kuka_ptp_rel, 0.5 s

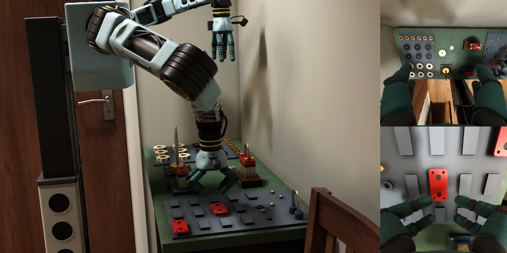R joints 63 55 -109 120 53 -64 -103, 312 -189 846, 0 1 -100, -100 0 0, 32, tips 19 -24 109, 19 24 109, -19 24 109, -19 -24 109. L joints 110 55 -94 108 -75 98 -36, 441 215 1193, 0 0 -100, 0 -100 0, 112, tips 19 66 131, 19 -66 131, -19 -66 131, -19 66 131. Torso joints 814. Base. Camera 99 -1387 1305, 13 97 -21, 99 -14 -5

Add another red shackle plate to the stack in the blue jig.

R: PTP_REL {A1 -0.72, A2 1.34, A3 -0.28, A4 -2.25, A5 0.19, A6 2.38, A7 -2.79}
R: GRIP(32.4)
L: PTP_REL {A1 0.01, A2 -0.04, A3 0.00, A4 0.01, A5 0.01, A6 0.00, A7 0.05}
